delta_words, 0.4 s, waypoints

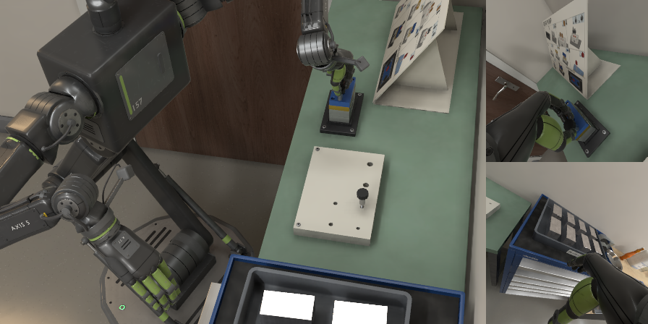R -279 1099 704, 0 100 0, 82 0 -57, 96, tips 15 -12 123, 21 106 124, 4 106 125, -13 107 122, -28 104 102. L 123 1171 1267, 0 100 0, -47 0 -88, 16, tips 16 -31 124, 24 -61 125, 7 -64 125, -10 -40 62, -21 -40 56. Base. Camera 1302, -7 74 66, 100 10 0

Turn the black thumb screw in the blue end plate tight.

R right 0 tipaway 0t500500500 L left 2 cw 25 close 15t502471488i497514495m499515494r500500497l500500497 B500500501
